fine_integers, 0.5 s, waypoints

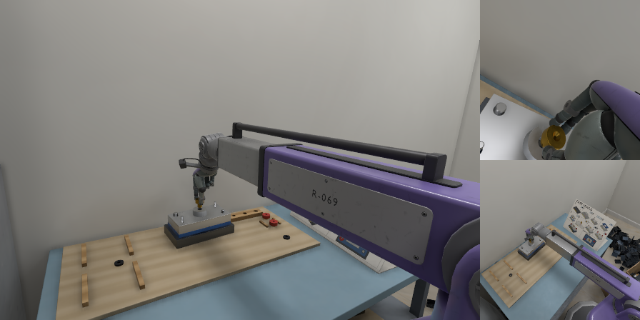R 785 199 138, 0 0 -100, 100 9 0, 22, tips 16 26 122, 24 64 123, 6 64 123, -8 29 64, -17 31 56. Base. Camera -63 308 473, 94 -27 -23, -27 -96 4
78532,19875,13845,21226,23150,-36,2239,1556,2625,12184,2371,6370,12303,588,6359,12281,-788,2874,6423,-1707,3110,5646,0,0,0

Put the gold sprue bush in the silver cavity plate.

78719,19948,13357,21224,23175,-29,731,1656,4225,11684,2262,5418,12102,574,5697,12045,-809,2897,6288,-1662,3112,5721,-3,-3,1
